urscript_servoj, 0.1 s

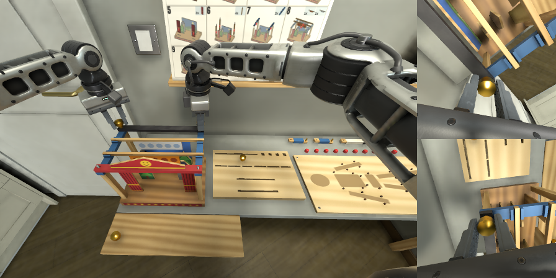R joints 91 11 -97 69 -87 84 -31, 518 -32 243, 0 0 -100, -100 3 0, 26. L joints 85 36 -86 70 85 -89 -116, 554 236 243, 1 0 -100, -50 87 0, 26. Torso joints 484. Base. Head -7 47. Camera 119 -10 597, 68 -8 -73, -12 -99 0
servoj([1.5884, 0.1976, -1.6948, 1.1995, -1.5118, 1.4658, -0.5461]) # right
rq_move(195) # right
servoj([1.4776, 0.6229, -1.4981, 1.2164, 1.4900, -1.5565, -2.0286]) # left
rq_move(195) # left
set_torso([0.484])
set_base([0.000, 0.000, 0.0000])
set_head([-0.1211, 0.8214])

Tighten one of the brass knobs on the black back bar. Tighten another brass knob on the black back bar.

servoj([1.5920, 0.1960, -1.7040, 1.1981, -1.5049, 1.4599, -0.1455]) # right
rq_move(163) # right
servoj([1.4732, 0.6166, -1.4922, 1.2037, 1.4898, -1.5648, -2.4281]) # left
rq_move(163) # left
set_torso([0.485])
set_base([0.000, 0.000, -0.0001])
